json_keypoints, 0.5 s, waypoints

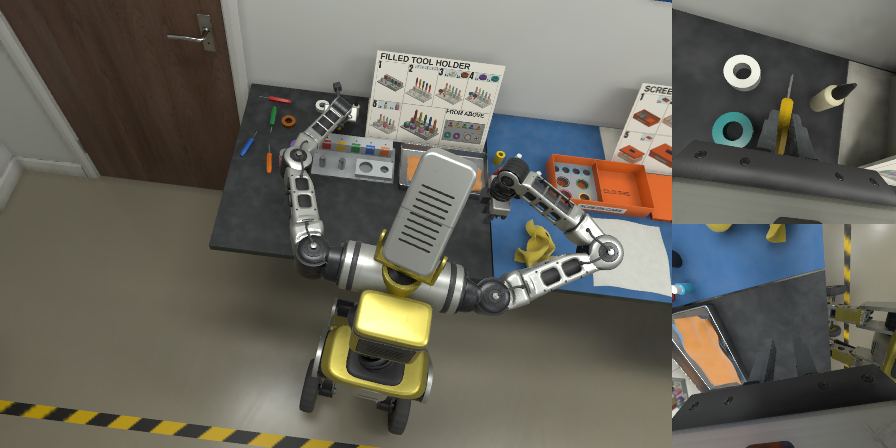R 337 -221 182, 0 0 -100, -99 -11 0, 25. L 720 282 29, 57 7 -82, 12 -99 0, 17. Base. Camera -487 112 1387, 49 6 -87, 22 -97 6
{"right": {"points": [337.1, -220.9, 302.4, 359.2, -218.2, 182.4, 314.9, -223.2, 182.4]}, "left": {"points": [651.4, 274.4, 127.4, 722.1, 264.3, 29.2, 717.6, 300.7, 29.1]}, "base": [0.0, 0.0, 0.000]}

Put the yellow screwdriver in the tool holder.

{"right": {"points": [336.7, -220.8, 302.2, 358.8, -218.1, 182.2, 314.6, -223.1, 182.2]}, "left": {"points": [641.5, 269.8, 228.3, 710.8, 270.5, 129.8, 711.5, 290.5, 132.5]}}
